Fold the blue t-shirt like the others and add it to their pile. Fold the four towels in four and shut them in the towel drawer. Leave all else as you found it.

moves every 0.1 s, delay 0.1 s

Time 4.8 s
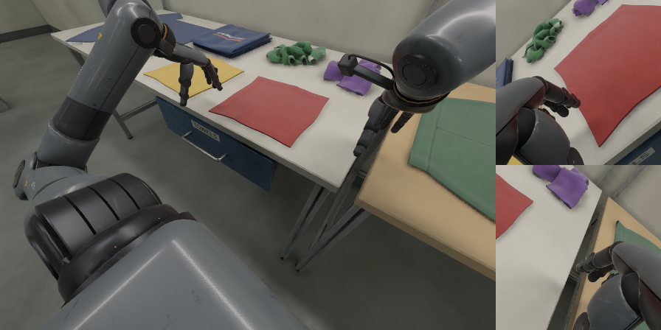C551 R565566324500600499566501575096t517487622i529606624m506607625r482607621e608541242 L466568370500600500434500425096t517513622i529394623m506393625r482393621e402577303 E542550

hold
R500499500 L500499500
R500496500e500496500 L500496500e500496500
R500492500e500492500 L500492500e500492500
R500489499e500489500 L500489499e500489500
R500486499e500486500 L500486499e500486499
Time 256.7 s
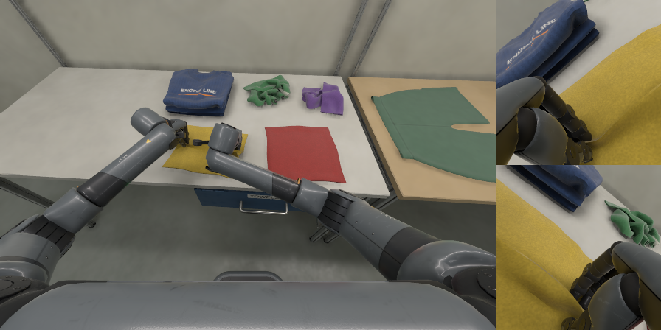C555 R483642366500600504513496599014t516526623i524557625m506557625r487553621e554603289 L436641376500600501486501401000t516465624i524449625m506450626r487452621e397596269 E500555

Rt501506500i499494500m500495500r500495500
Rt501506500i500495500m500495500
Rt501502500i500495499m500494500
Rt501503499i500497499m500496499
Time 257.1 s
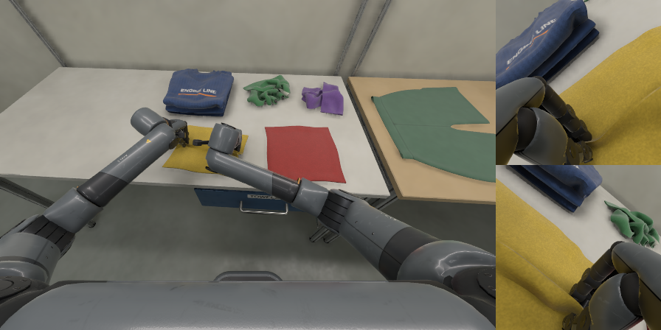C555 R483642366500600505513495599006t516529624i524551625m506553625r487548621e554603289 L436641376500600501486501401000t516465624i524449625m506450626r487452621e397596269 E500555

Rt502519495i499489496m500494497
Rt504535486i498481491m500491494
Rt506544478i498475487m500488492
hold
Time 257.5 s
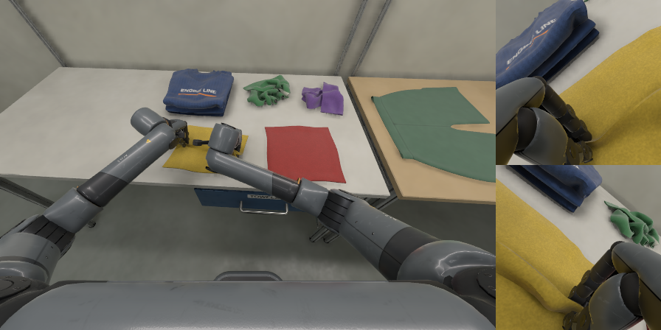C555 R483642366500600505513495599001t517532624i524549625m506551625r487548621e554603289 L436641376500600501486501401000t516465624i524449625m506450626r487452621e397596269 E500555

Rm500487493
Rt506542478i498475486
Rt506543478m500486492
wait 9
R501506501
hold
hold
R501503502 L498502500
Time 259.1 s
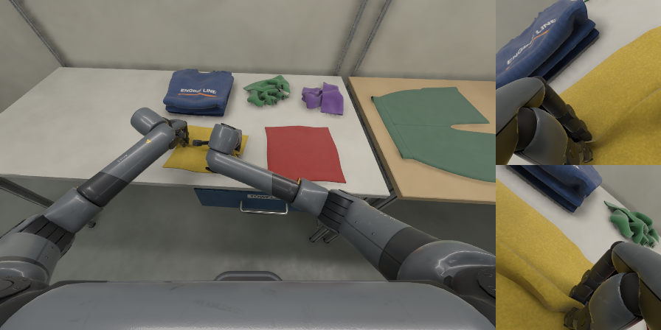C555 R483642366500600505513495599001t517534623i524550625m506552625r487548621e554603289 L436641376500600501486501401000t516466624i524449625m506450626r487452621e397596269 E500555

R501499502 L498498500499499500500
R501494503 L499493501
R501488503m500485492e503492508 L500487501
R500483503499500500500e506487513 L500482501
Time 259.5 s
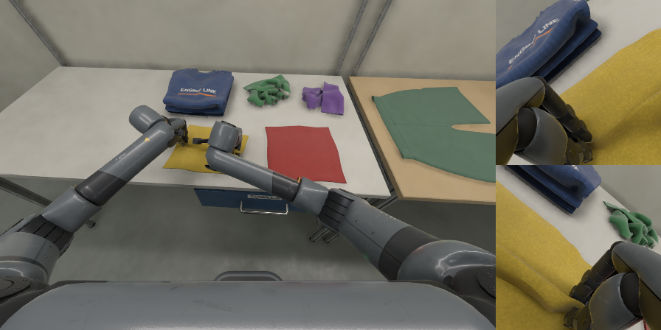C556 R484639367501600504513496599001t517534623i524550625m506552625r487548621e555602290 L436638376500600500487500401000t516465624i524449625m506450626r487452621e397595269 E500555

R501482504e504488512 L500480501
R501482505 L500481501499500500500
R500482505 L500482501
R500482505e501490509 L500481502500499500500
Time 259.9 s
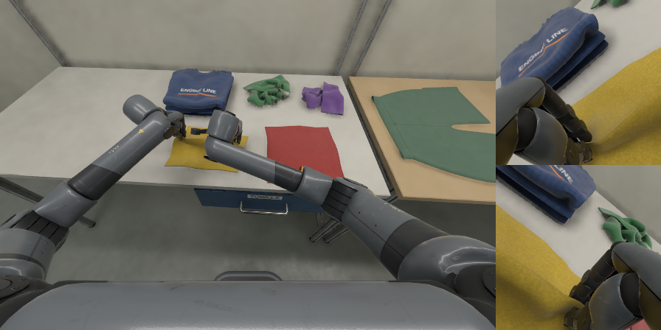C556 R484631369501600503513497599001t517534623i524550625m506552626r487548621e556598294 L435630376500600499487499401000t516465624i524449625m506450626r487452621e396592271 E500555

R500482505500499500500e502488510 L500480501
R501481507501499500500 L500479502501499500500
R501479508502499500500 L500477503503499500500
R501478509502499500500 L500476503503499500500
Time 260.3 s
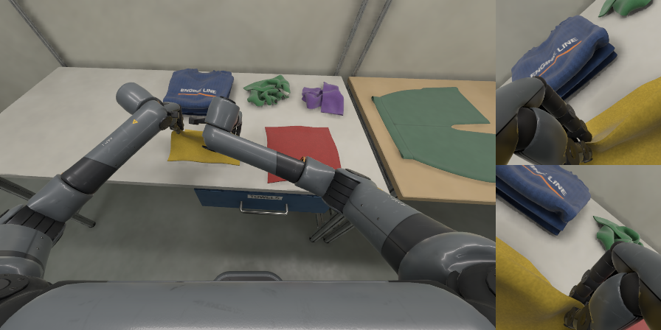C556 R484623372501600505512495599001t517534623i524550625m506552626r487548621e556594297 L435620377500600502489502401000t516465624i524449625m506450626r487452621e395590272 E500555

R500477510502499499500 L500476504503499500500
R500479510502499499500 L500478504503499500500
R501483508502499500500 L500481504503499500500
R501488506502499500500 L500485503504499499500
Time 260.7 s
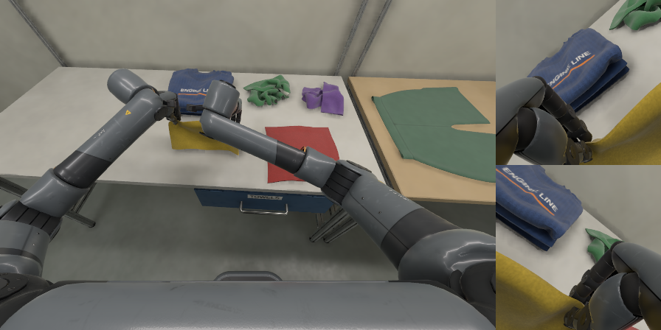C556 R484614376501600508510492599001t517534623i524550625m506552626r487548621e555590300 L435611379500600506491506401000t516465624i524449625m506450626r487452621e394588274 E500555

R501491503503499500500 L501491501504499499500
R500497497506498500500 L500499495506499500500
R499504491509498499500 L500506489509499500500
R499509486511498499500 L500511482511498499500
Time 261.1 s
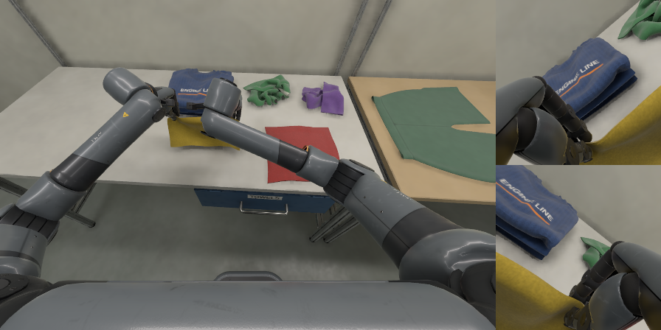C556 R484613375502599516508484598001t517534623i524550625m506552626r487548621e558591299 L435610378501599516493516402000t516465624i524449625m506450626r487452621e393590269 E500555

R499511483511498499500e515511491 L500512479511498499500
R499511482509498500500 L500513480509499499500
R500511485506499500500 L500514483507500499500
R499512487505500499500 L500514485505500500500i498527486
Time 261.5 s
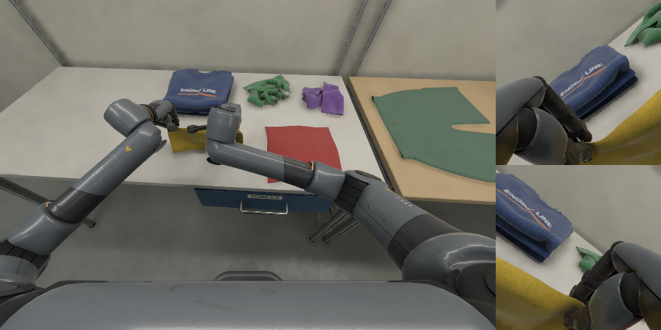C556 R484617369502595530505470595000t517534623i524551625m506552626r487548621e563596295 L435615370501595530495530405000t516465624i524448625m506450626r487452621e391596255 E500555

R499512487505500499500 L500514485505500500500
R499512486505500500500 L500514485505500500500
R500512486505500500500 L500514484505501499500
R499512486505500500500 L500514485505501499500
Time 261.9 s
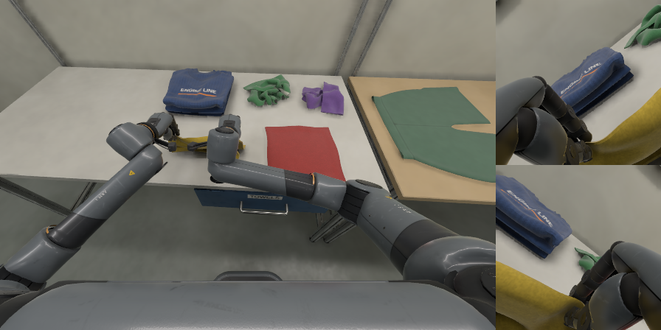C556 R483622363502593537505463593000t517534623i524551625m506552626r487548621e565599291 L435621364502593537495537407000t516465624i524448625m506450626r487452621e392600244 E500555

R499513486505500500500 L500514486505500500500
R499512487505500499500 L500514486505500500500
R499512487505500499500 L500513485505500499500
R499512486505500500500e504504495 L499513485505500499500
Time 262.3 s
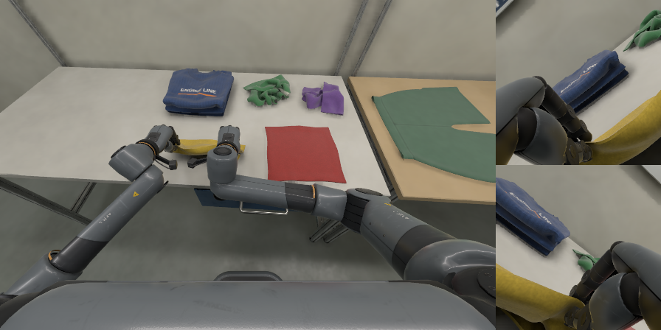C556 R483627357503590544505456590000t517535623i524551625m506552626r487548621e567602288 L434626357502590544495544410000t516465624i524448625m506450626r487452621e396604233 E500555

R500512485505500500500 L499513485505500500500
R500512486504500500500 L500513484504500500500
R499511486504500500500 L500512484504500500500
R499511485504500499500 L500512485505501499500
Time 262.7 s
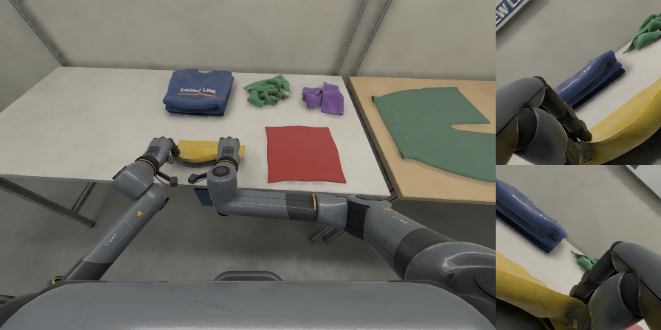C556 R483632351503586550505450586000t517535623i524551625m506552626r487548621e568605285 L434632351502587550496550413000t516465624i524448625m506450626r487452621e402608222 E500555

R499511485504500499500 L500513485505501499500
R499510486504500500500 L500512486504500500500
R499509488503500500500 L500510487503500500500
R500507491503500500500 L500507490502500500500
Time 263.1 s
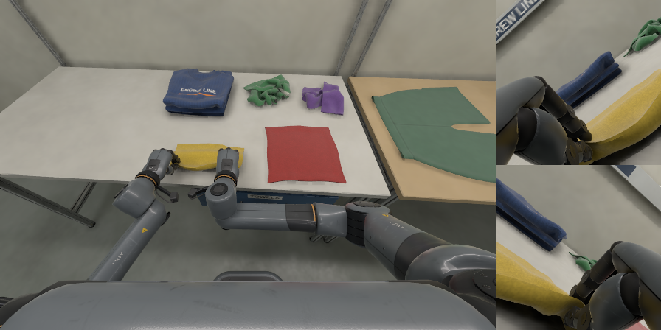C556 R482637345503583555505445583000t516535623i524551625m506552626r487548621e568607282 L434636345503583555495555417000t516465624i524448625m506450626r487452621e409610213 E500555

R500505493 L500505493502500500500
L500503497
R500501499
hold
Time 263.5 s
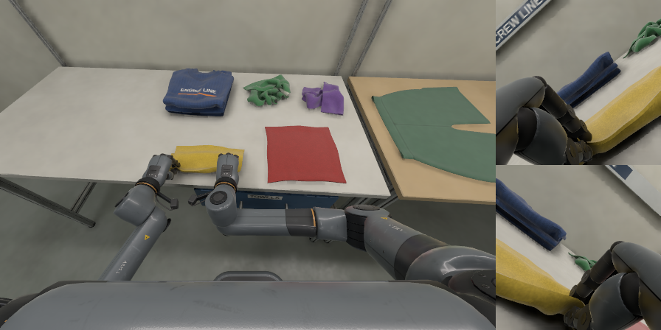C556 R482638344503582556504443582000t516535623i524551625m506552626r487548621e568608281 L433638343502582557495557418000t516465624i524448625m506450626r487452621e412611210 E500555

hold
hold
hold
R500499500
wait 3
R501495502e501497504 L500495503499500500500
R501491504499500500500e501495506 L500490506498500500500
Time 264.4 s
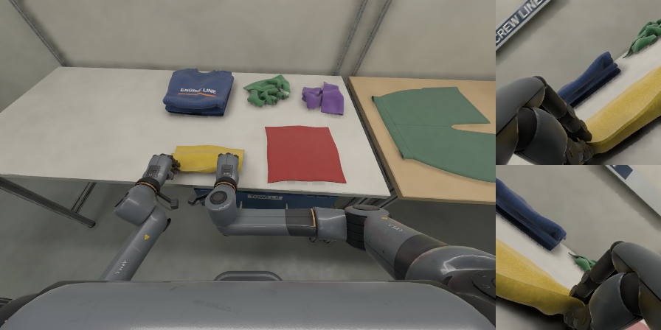C556 R482637344503582556505443582000t516535623i524551625m506552626r487548621e568607282 L433637344502583556495556417000t516465624i524448625m506450626r487452621e411610211 E500555

R501486508497500500500 L500484510497500500500e477491516
R500482511496500500500 L500480513496500500500e473489522
R500480514496500500500 L500477515496500500500e473488527
R501478516495500501500 L501476517495500500500
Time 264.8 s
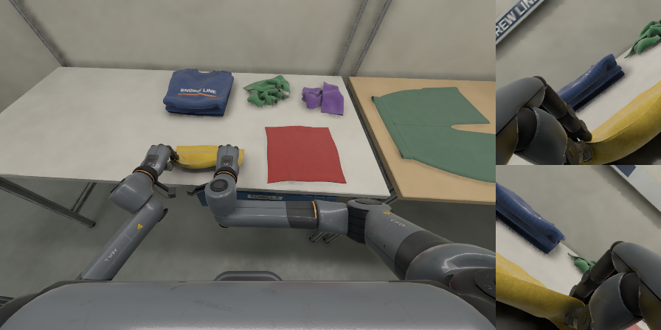C556 R483630348503585552505448585000t516535623i524551625m506552626r487548621e568605285 L434629349503586552496552415000t516465624i524448625m506450626r487452621e401606220 E500555

R501478517495500501500 L501476519495500501500
R501480518495500500500 L501477521495500501500
R501482519495500500500m500484491 L501479521495500500500
R502483520495500500500 L500480522495500500500
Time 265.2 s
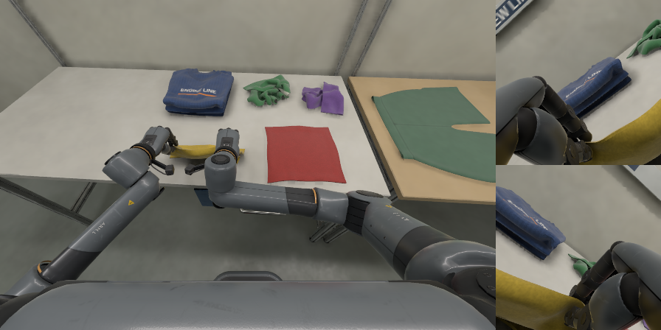C556 R483622356503589545505455589000t516535623i524551625m506552626r487548621e567602289 L434619358503589545495545411000t516465624i524448625m506450626r487452621e392601235 E500555

R502484521495500500500 L500482523495500501500
R501484522495500501500e495488512 L501483524494500501500
R501485523495500501500 L501484524494500500500
R502486524494500500500 L501484525495500500500
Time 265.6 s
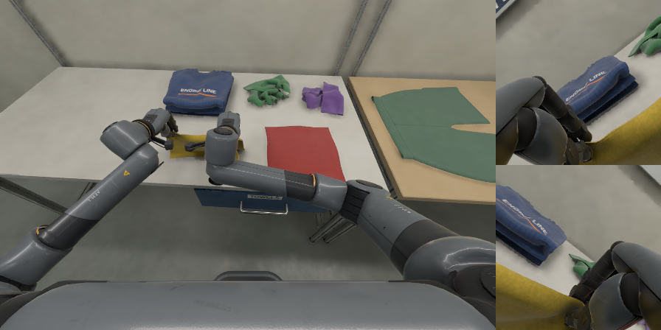C556 R483615366502593538506462592000t516535623i524551625m506552626r487548621e564597293 L435613368503593537495537407000t516465624i524448625m506450626r487452621e390596250 E500555

R502487525494500500500 L501485527495500501500
R502487526495500501500 L501486528494500501500
R502488527495500501500 L501486529494499500500
R502490527495500500500 L502488528495499500500
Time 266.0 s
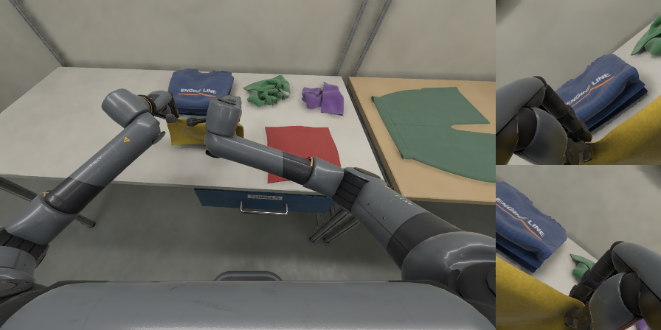C556 R484610377502596529506471595000t516535623i524550625m506552626r487548621e560592298 L435607380502596528495528404000t516465624i524449625m506450626r487452621e392591266 E500555

R502490526495500500500 L501490527496500501500
R502492524495500501500e492484511 L500492524496500501500
R501494519497499501500 L500494520497500500500
R501496513498500500500 L501495514498500500500
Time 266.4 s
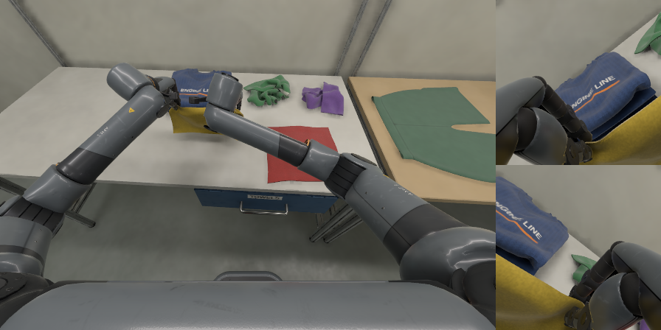C556 R485607387501597522506478597000t516535623i524550625m506552626r487548621e556586303 L436604390502598522495522403000t516465624i524449625m506450626r487452621e396587277 E500555

R501498506499500500500 L501498507
hold
hold
L500499499
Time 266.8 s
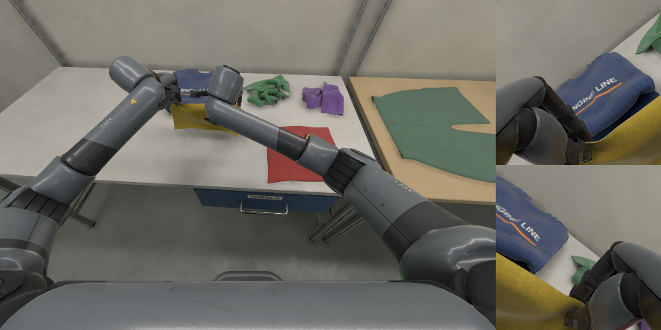C556 R485606389501598521506479597000t516535623i524550625m506552626r487548621e555585303 L436603392501598521495521402000t516465624i524449625m506450626r487452621e397586279 E500555

hold
hold
R500500500
hold
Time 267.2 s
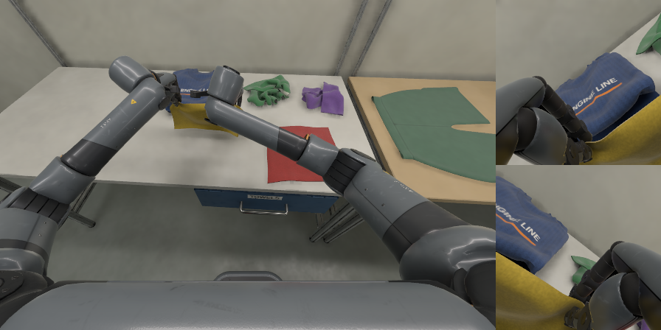C556 R485606389501598522506478597000t516535623i524550625m506552626r487548621e555585303 L436603392501598521495521402000t516465624i524449625m506450626r487452621e397586279 E500555

hold
hold
hold
hold
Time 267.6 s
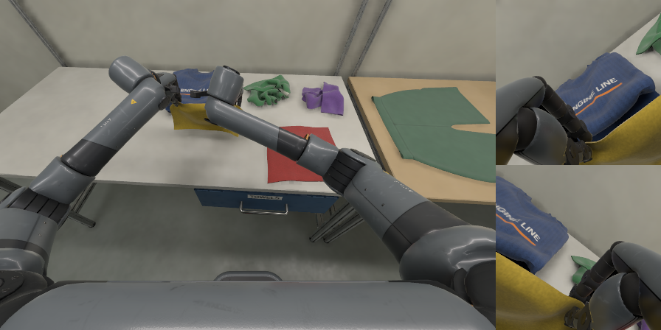C556 R485606389501598522506478597000t516535623i524550625m506552626r487548621e555585303 L436603392501598521495521402000t516465624i524449625m506450626r487452621e397586279 E500555

hold
hold
hold
hold
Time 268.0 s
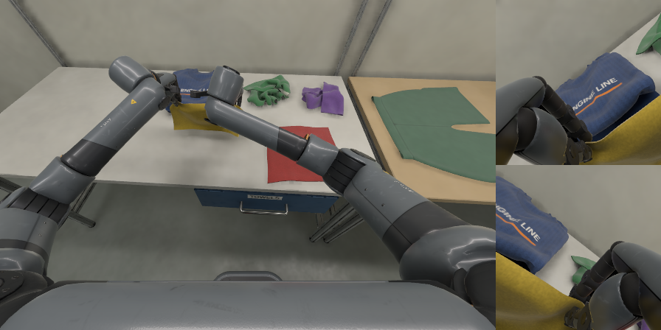C556 R485606389501598522506478597000t516535623i524550625m506552626r487548621e555585303 L436603392501598521495521402000t516465624i524449625m506450626r487452621e397586279 E500555

hold
hold
R500500500502500500500 L500500499502500500500
R500501500504500500500 L500501499504500500500
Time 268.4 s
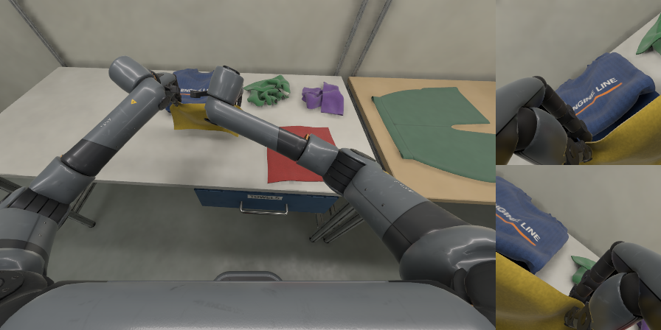C556 R485606389501597523506477597000t516535623i524550625m506552626r487548621e556585303 L436603392501597522495522403000t516465624i524449625m506450626r487452621e397586279 E500555

R500502500506500499500 L500503500507500499500
R500503500509500499500 L500505500509500499500
R500504500511500500500 L501505499511500500500
R500505500512500499500 L501505499512501500500
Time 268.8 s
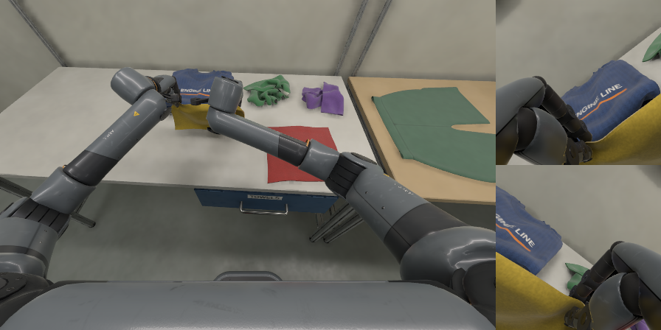C556 R485607390502594535506465594000t516535623i524550625m506552626r487548621e558588301 L436605392502594535495535406000t516465624i524448625m506450626r487452621e397591274 E500555

R501504500512500499500 L501506500512501499500
R501505500512500499500 L501506500512500499500
R500505500512500499500 L501506500512500499500
R500505500512500500500 L501506500513500499500e508518484
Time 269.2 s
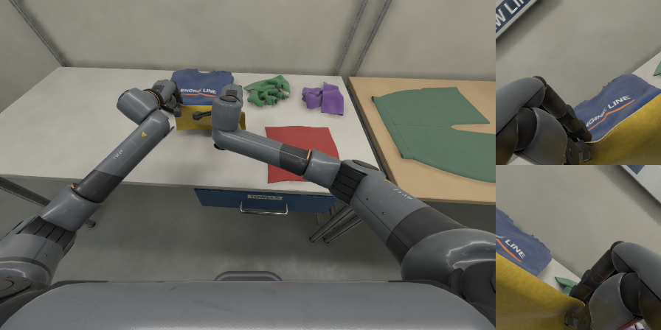C556 R485609390504586551505449586000t516535623i524551625m506552626r487548621e560591299 L436607393503586551495551414000t516465624i524448625m506450626r487452621e399598267 E500555

R500505500512500500500 L500506500513500499500e512519485
R500505500513500499500 L501506500513501499500
R500505501513500499500 L501506500513501499500
R500506500512499499500e503501499 L501505500512500500500t507458477
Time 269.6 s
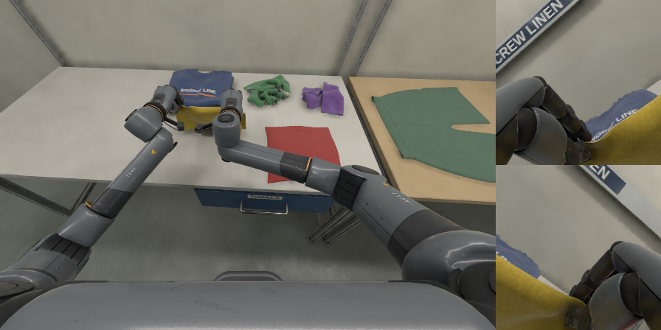C556 R485611391504574567504433574000t516535623i524551625m506553626r487548621e561593298 L436609393504574567496567426000t516464624i524448625m506450626r487452621e406607261 E500555

R500506500511499499500 L501505500511500500500
R500504501510500500500 L501505500510500499500
R500503500508500500500 L501504500508500499500
R500503500505500500500 L500503500506500500500
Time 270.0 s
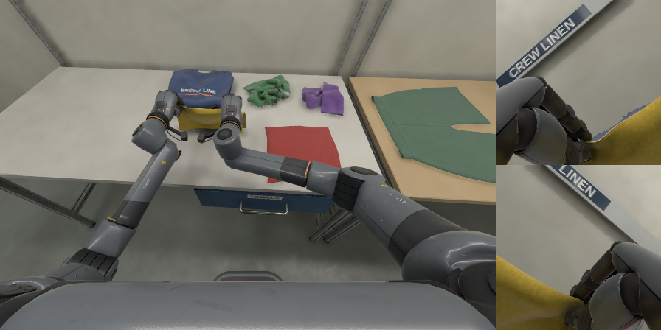C556 R485612391504564577503423564000t516535623i524551625m506553626r487548621e561593297 L436611394504564577496577436000t516464624i524448625m506450626r487452621e418615256 E500555

R500501500503500500500
R500500500
L500500500501500499500
hold
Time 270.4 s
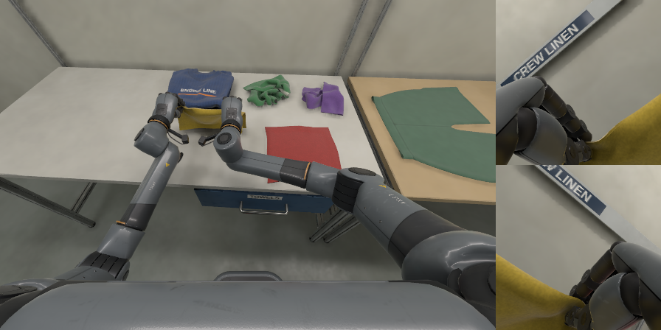C556 R485613392504562579504421562000t516535623i524551625m506553626r487548621e561593297 L436611394504562579497579438000t516464624i524448625m506450626r487452621e422617256 E500555

L501500500500500500500
hold
hold
hold
R500504498 L500503498
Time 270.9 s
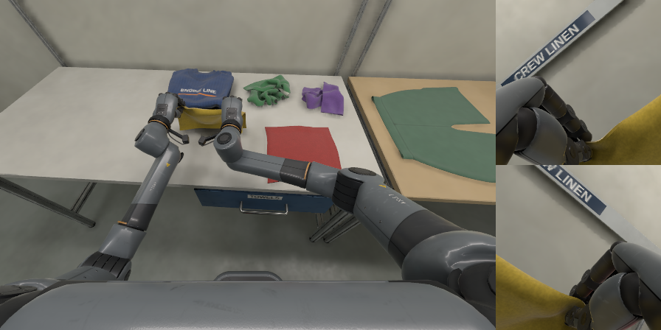C556 R485613392504562579504421562000t516535623i524551625m506553626r487548621e561593297 L436611394504562579497579438000t516464624i524448625m506450626r487452621e422617256 E500555

R500508496 L500507496
R500512494 L500510494
R499513492 L499512492
R499512489 L499511488
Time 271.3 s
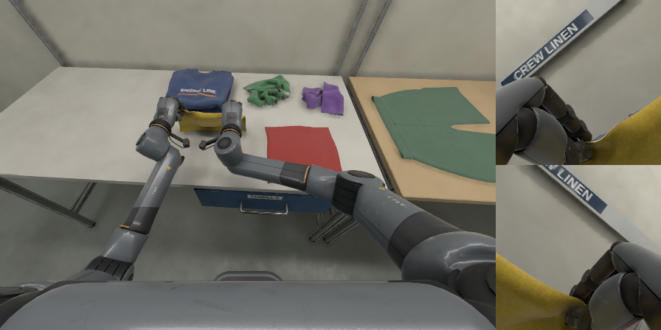C556 R485617389504562579504421562000t516535623i524551625m506553626r487548621e561595296 L436615391504562579497579438000t516464624i524448625m506450626r487452621e424618253 E500555

R499510485 L500510484
R500507482 L500506482
R499506480e505505496 L500505480
R499505480 L499505478
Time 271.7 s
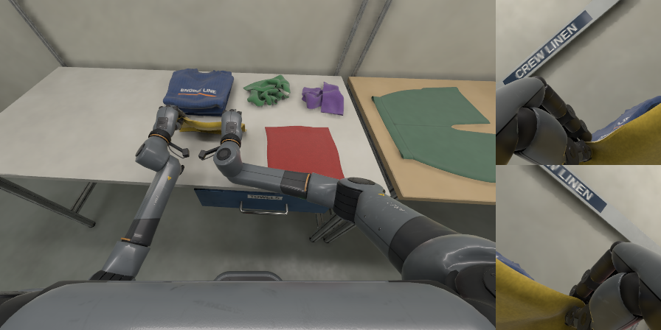C556 R484621382504562579504421562000t516535623i524551625m506553626r487548621e563598293 L436618384504562579497579438000t516464624i524448625m506450626r487452621e426620245 E500555

R499504480 L499506478
R499505480 L499506479
R499506480 L499507480
R499507481 L499508480499501500500
